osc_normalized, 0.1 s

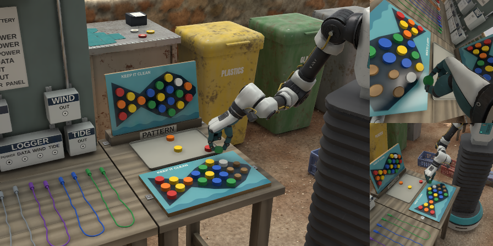R 364 -406 63, -4 -6 -100, 77 -63 1, 13, tips 15 26 124, 15 65 125, 7 44 65, -10 41 58, -21 40 53. Base. Camera 1484 490 850, -65 -62 -44, -69 72 1

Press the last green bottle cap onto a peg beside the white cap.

[0.053, 0.123, -0.008, 0.000, -0.001, 0.109, 1.00, 0.000, 0.000, 0.000, 0.000, 0.000, 0.000, 0.000, 0.006, 0.000, 0.000, 0.000, 0.000, 0.000, 0.000, 0.000, 0.000, 0.000, 0.000]
